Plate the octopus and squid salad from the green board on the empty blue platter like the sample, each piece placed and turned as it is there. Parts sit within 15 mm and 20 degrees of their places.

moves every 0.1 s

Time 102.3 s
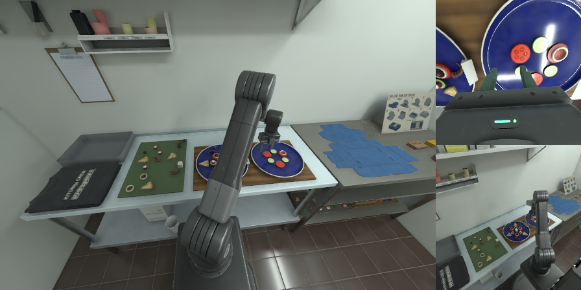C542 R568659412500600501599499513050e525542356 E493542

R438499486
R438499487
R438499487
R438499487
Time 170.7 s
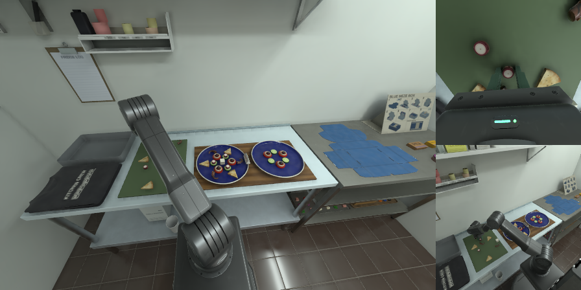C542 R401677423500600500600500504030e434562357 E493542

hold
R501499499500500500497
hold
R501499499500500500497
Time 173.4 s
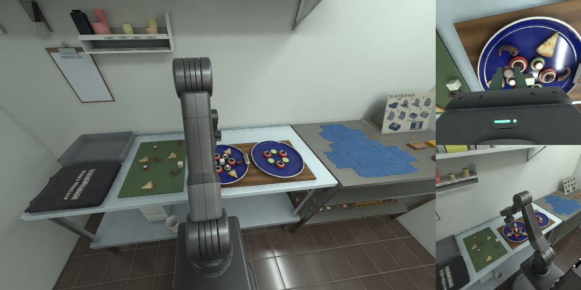C542 R492659416500600500600500504024e484533353 E493542

R562499494
R561500494
R561500494
R562499494
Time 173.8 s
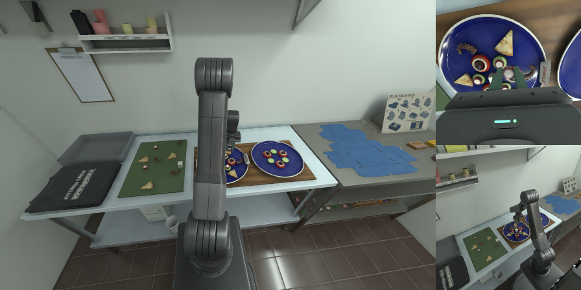C542 R520659413500600500600500504024e498533353 E493542

R562499494
R561500493
R561499494
R561499494
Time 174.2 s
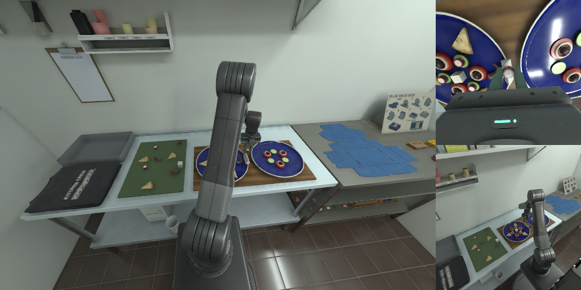C542 R548659411500600500600500504024e513536354 E493542

R561500494
R561500494
R560500494
R560502494
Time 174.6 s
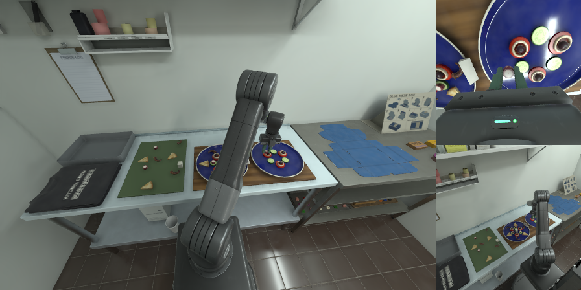C542 R575660409500600500600500504024e528543354 E493542

R559503494
R553503494
R545502495
R533501496
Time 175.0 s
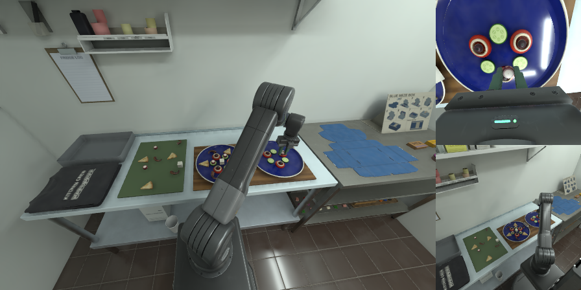C542 R599661407500600500600500504024e541551355 E493542

R522501497
R511500498
hold
hold
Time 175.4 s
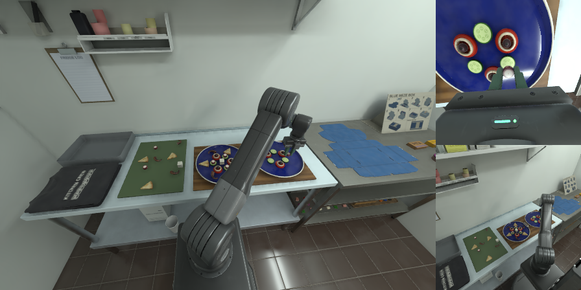C542 R605662406500600500600500504024e545555355 E493542

hold
hold
hold
R497499499
hold
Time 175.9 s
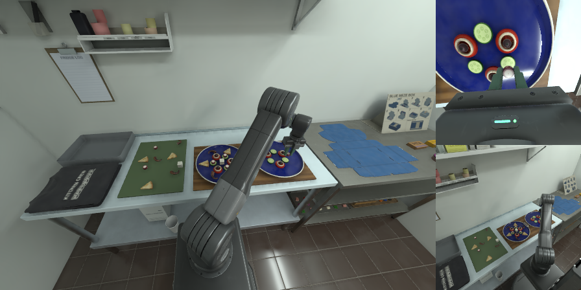C542 R605662406500600500600500504024e545554355 E493542

hold
R499499499
hold
R499500499
R500508499
R500517499
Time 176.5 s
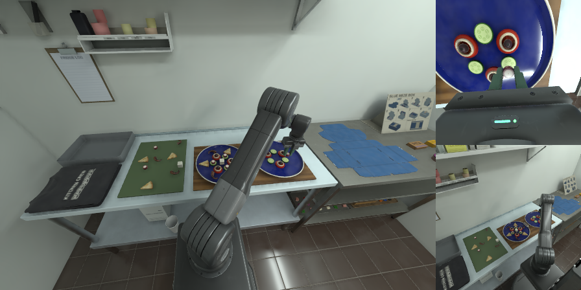C542 R605664407500600500600500504024e545555356 E493542

R500519499
R500517499
R499512499500500500500
R499508499500500500508
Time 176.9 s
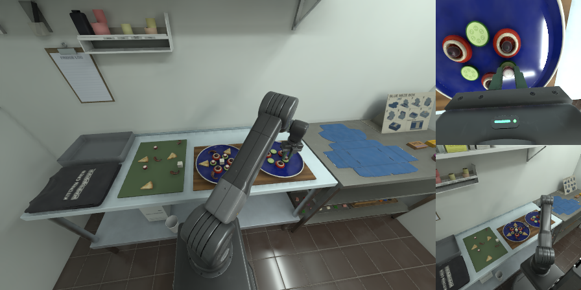C542 R605671406500600500600500504024e547559358 E493542

hold
hold
R499499499500500500500
R499499499
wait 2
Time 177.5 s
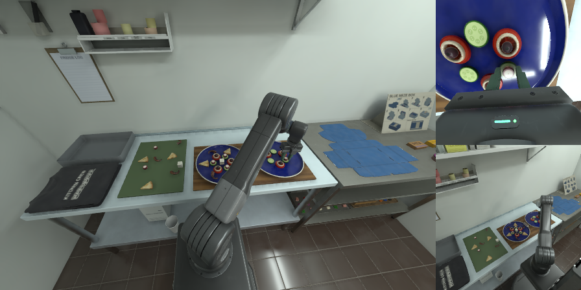C542 R605673407500600500600500504032e547560358 E493542

R499493499
R498487499
R493478499
R485471498500500500503
